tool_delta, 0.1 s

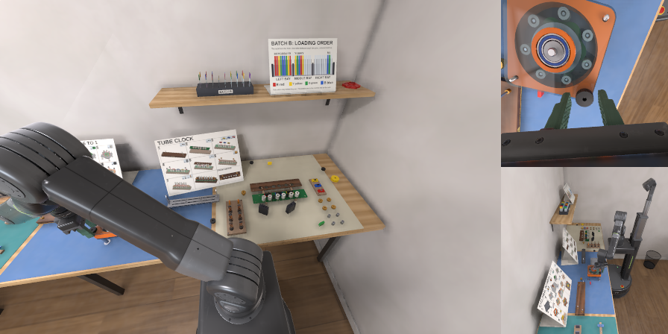R -618 613 326, -1 100 -1, 46 -1 -89, 39. Base. Head -9 41. Camera 723, 0 66 75, 100 0 0

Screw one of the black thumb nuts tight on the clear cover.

R500500500500501469500 B500500500
